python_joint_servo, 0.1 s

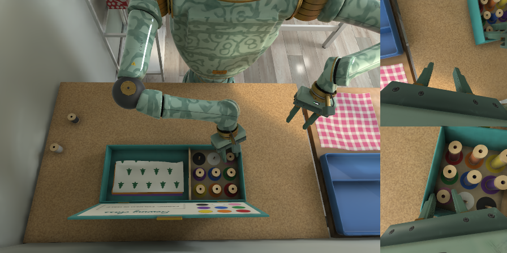R joints 89 16 -101 103 -154 81 48, 504 21 43, 43 20 -88, 43 -90 1, 39. L joints 102 73 -97 140 -132 83 21, 411 243 143, 34 -17 -93, -43 -90 1, 48. Torso joints 275. Base. Camera 706 -149 842, -37 3 -93, 1 100 3
right.servo_j([1.555, 0.281, -1.762, 1.800, -2.689, 1.416, 0.846])
right.gripper.move(0.039)
left.servo_j([1.785, 1.274, -1.685, 2.448, -2.309, 1.451, 0.370])
left.gripper.move(0.048)
torso.move(0.275)
base.move(0.000, 0.000, 0.000)

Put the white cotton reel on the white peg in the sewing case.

right.servo_j([1.570, 0.284, -1.756, 1.818, -2.681, 1.432, 0.846])
